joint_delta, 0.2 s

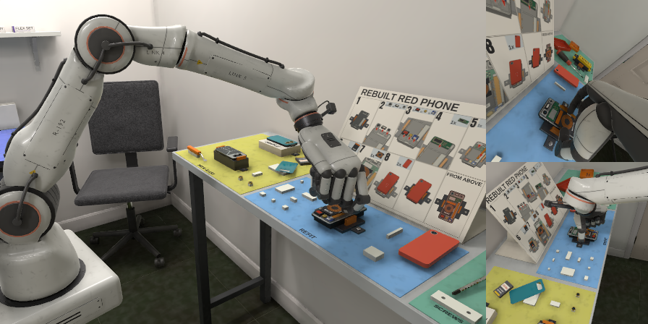R joints 24 27 85 -62 77 69, 593 -374 30, -3 1 -100, -17 -99 0, 22, tips 24 36 154, 24 96 156, 9 62 97, -14 58 86, -30 57 78. Torso joints 369. Camera -74 -772 433, 64 68 -35, 72 -69 -2

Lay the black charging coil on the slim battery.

R501500498501502496501t500500500i499503501m500500501r500500500l501499500
